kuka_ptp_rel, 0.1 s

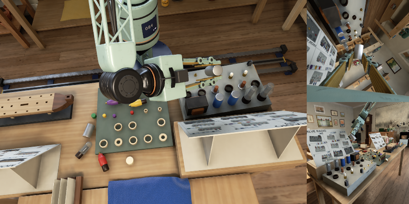R joints 39 43 90 55 88 83, 766 -248 312, 23 86 -45, -65 48 58, 36. Torso joints 11. Base. Camera 963 -644 880, -39 27 -88, 68 73 -8

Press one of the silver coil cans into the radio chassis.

PTP_REL {A1 -0.73, A2 -0.86, A3 5.21, A4 5.77, A5 -2.88, A6 -8.43}
GRIP(0.0)
